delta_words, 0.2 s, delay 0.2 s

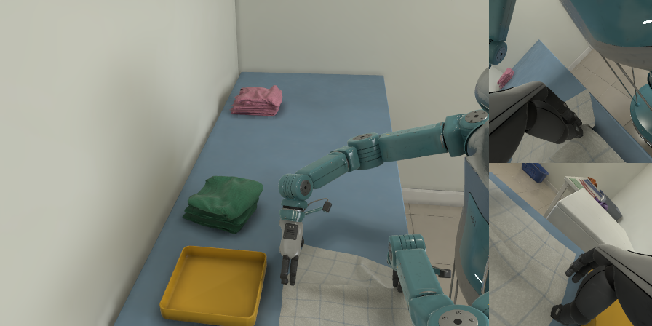R 88 916 964, 0 100 0, -28 0 -96, 53, tips 14 13 124, 22 81 126, 4 80 126. L 349 904 897, 0 100 0, -22 0 -98, 0, tips 15 -38 125, 21 -49 125, 4 -49 126. Base. Camera 966, -2 52 86, 100 4 0

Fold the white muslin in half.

R right 4 down 10 away 1 tipaway 0 close 1t501501500i499499499m500501501 L right 0t505462480i497525487m501513492 B500500500
